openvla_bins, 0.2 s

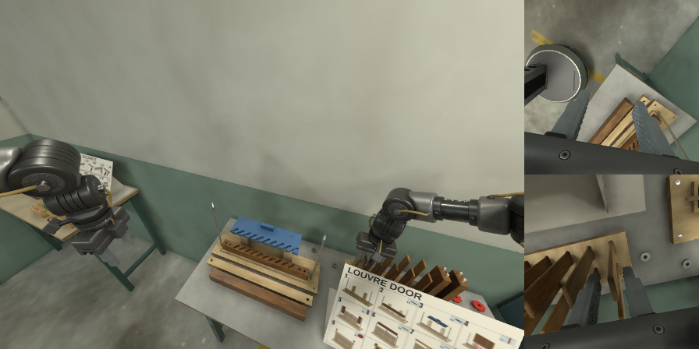R 396 325 665, -1 83 56, -93 -21 30, 28. L -392 214 487, 0 83 56, -2 -56 83, 52. Base. Camera 835, 0 -83 -56

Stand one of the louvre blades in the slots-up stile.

128 130 129 128 128 128 64 128 128 128 128 128 128 120 128 128 128
